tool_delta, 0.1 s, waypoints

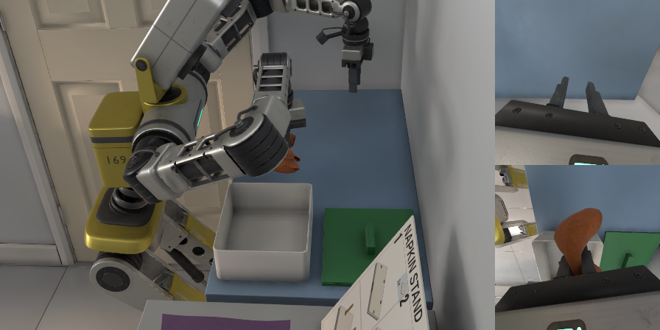R 11 780 1180, 0 100 0, 99 0 13, 13. L 219 794 1510, 0 100 0, 32 0 95, 34. Base. Camera 936, -4 56 83, 100 8 0

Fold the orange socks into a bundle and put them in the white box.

R500501500500500501494 L500500500500500500500 B500500490
